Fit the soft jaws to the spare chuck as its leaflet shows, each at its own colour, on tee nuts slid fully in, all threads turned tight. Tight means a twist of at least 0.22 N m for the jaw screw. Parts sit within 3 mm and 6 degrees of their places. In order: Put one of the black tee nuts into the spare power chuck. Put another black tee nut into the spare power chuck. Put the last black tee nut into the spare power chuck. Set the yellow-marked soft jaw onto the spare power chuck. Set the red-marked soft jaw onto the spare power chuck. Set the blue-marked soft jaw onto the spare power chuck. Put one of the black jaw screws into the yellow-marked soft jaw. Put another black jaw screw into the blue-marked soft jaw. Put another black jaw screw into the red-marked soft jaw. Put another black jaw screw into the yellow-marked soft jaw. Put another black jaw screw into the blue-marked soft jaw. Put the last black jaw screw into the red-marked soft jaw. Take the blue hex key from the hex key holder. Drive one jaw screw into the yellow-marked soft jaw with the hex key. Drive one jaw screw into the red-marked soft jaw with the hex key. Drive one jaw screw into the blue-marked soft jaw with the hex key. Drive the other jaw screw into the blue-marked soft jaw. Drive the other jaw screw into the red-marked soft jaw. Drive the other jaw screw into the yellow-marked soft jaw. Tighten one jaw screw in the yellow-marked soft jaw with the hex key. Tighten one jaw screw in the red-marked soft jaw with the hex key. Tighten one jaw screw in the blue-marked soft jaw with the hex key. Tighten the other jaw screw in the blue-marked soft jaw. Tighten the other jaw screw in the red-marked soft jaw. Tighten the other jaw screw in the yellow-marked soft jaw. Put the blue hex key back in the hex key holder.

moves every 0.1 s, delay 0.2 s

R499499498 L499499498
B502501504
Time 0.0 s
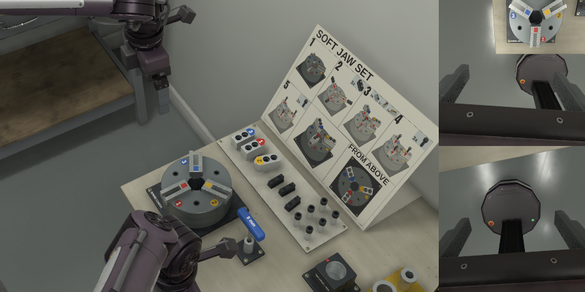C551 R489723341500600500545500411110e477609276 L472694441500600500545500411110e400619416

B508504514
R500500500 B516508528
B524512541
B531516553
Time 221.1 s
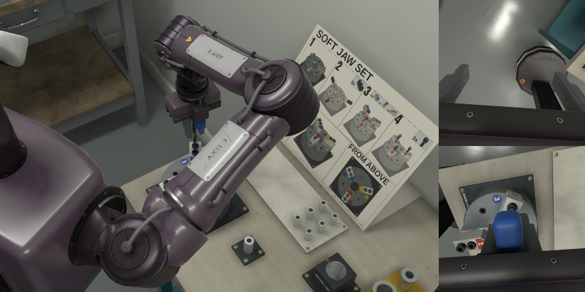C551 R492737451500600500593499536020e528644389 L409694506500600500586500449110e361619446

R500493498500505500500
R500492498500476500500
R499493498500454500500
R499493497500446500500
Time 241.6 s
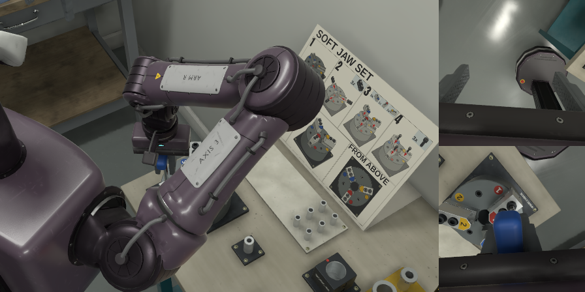C551 R477735423500600500400500495020e525628377 L409694506500600500586500449110e361619447

R500499498500443500500
R500499498500443500500e490490498
R501499499500442500500
R501499499500443500500
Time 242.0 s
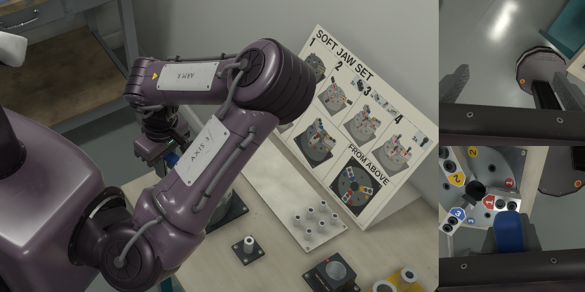C551 R477735423500600500440500420020e521624376 L409694506500600500586500449110e361619447

R500499499500443500500e488490498
R500499498500442500500
R500499498500443500500
R500500499500447500500e487491500
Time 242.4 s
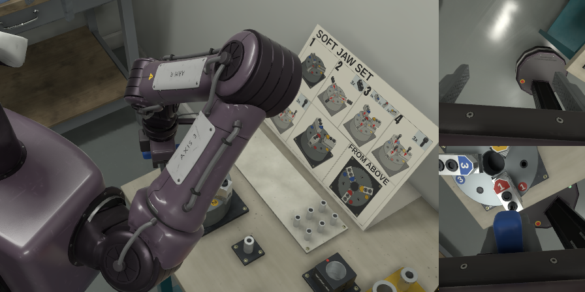C551 R477735423500600500525500403020e516619375 L409694506500600500586500449110e361619446

R500503499500467500500
R500505498
hold
hold
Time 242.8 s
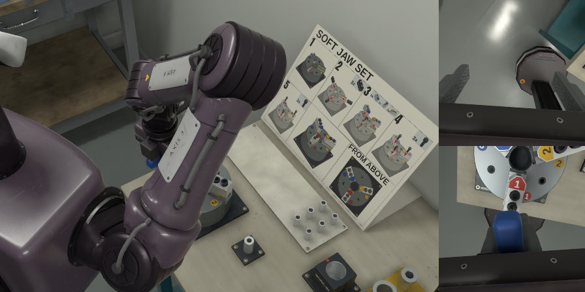C551 R477736423500600500576500435020e511616374 L409694506500600500586500449110e361619446

hold
R500499499501499500500
hold
R500499499500500500500
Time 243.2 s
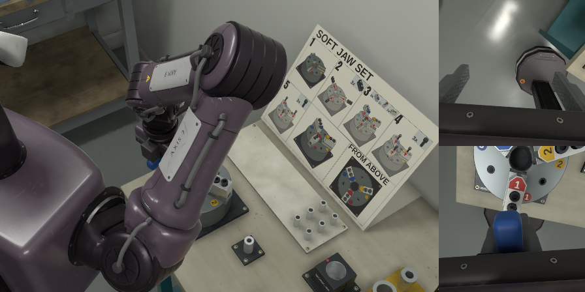C551 R477736423500600500576500435020e511616375 L409694506500600500586500449110e361619447

hold
R500500498500504500500
R501500498500525500500
R501499498500546501500
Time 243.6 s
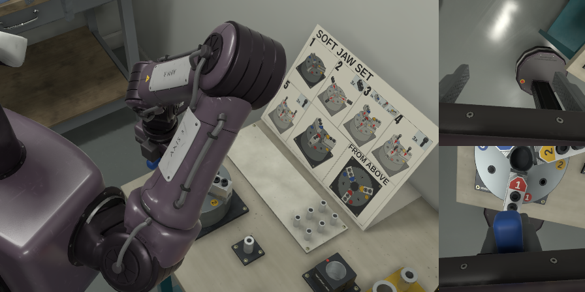C551 R477736423500600500576500435020e511616375 L409694506500600500586500449110e361619447

R501499498500555501500e513510503
R500499498500557500500
R500499499500558500500
R500499499501558500500e511511503
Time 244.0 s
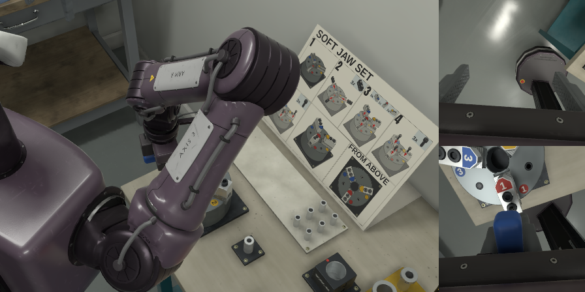C551 R478736423500600500518500402020e516619376 L409694506500600500586500449110e361619447

R500500498500557500500
R500500498500557500500
R500499499500557500500e508511503
R500499499500557500500
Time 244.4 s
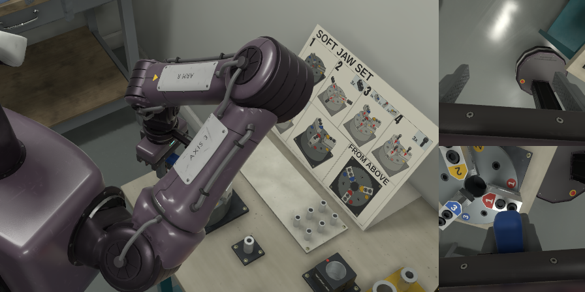C551 R477736423500600500435500424020e521624377 L409694506500600500586500449110e361619447

R500499499501557500500
R500500498501558500500e507510503
R500500498500558500500
R500499499500557500500
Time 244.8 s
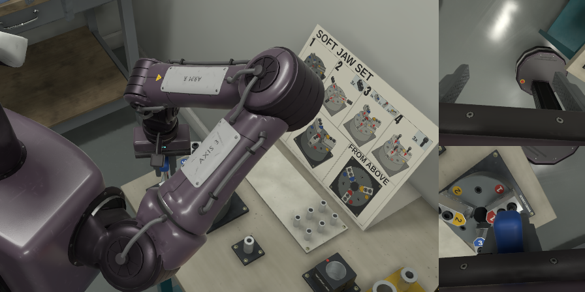C551 R477736423500600500400500502020e525629378 L409694506500600500586500449110e361619446

R500499499500557500500e506510504
R500500499500558500500
R500500499500558500500e506510503
R500500498500557500500
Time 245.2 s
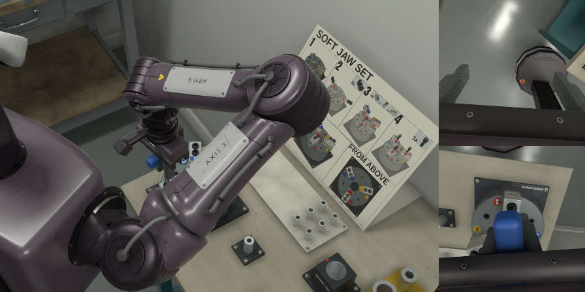C551 R477737423500600500439500579020e528633379 L409694506500600500586500449110e361619447

R500499499500557500500e505510503
R500499499500557500500
R500499499500557500500e505509502
R500500499501558500500
